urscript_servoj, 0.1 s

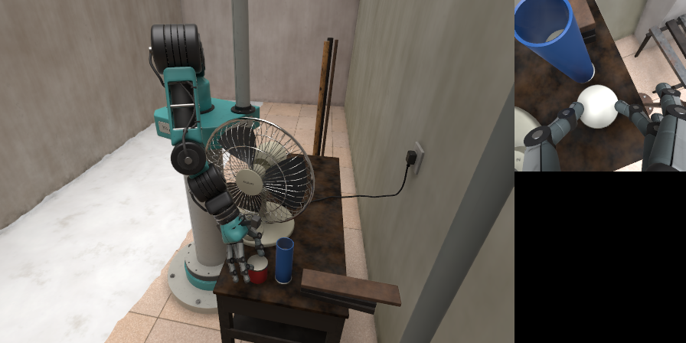R joints -43 72 94 -26 -9 43, 344 479 63, -4 55 -83, 100 3 -2, 34, tips 0 -26 122, 19 66 121, 0 23 123, -19 66 121. Camera 774 761 618, -73 -46 -51, -53 85 -1
servoj([-0.7489, 1.2628, 1.6484, -0.4479, -0.1497, 0.7436])
rq_move(173)
set_thumb([0.000, -0.026, 0.122])
set_index([0.019, 0.066, 0.121])
set_middle([0.000, 0.023, 0.123])
set_ring([-0.019, 0.066, 0.121])

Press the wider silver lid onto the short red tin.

servoj([-0.7527, 1.2623, 1.6499, -0.4397, -0.1455, 0.7506])
rq_move(209)
set_thumb([0.000, 0.002, 0.110])
set_index([0.019, 0.065, 0.122])
set_middle([0.000, -0.017, 0.101])
set_ring([-0.019, 0.065, 0.122])
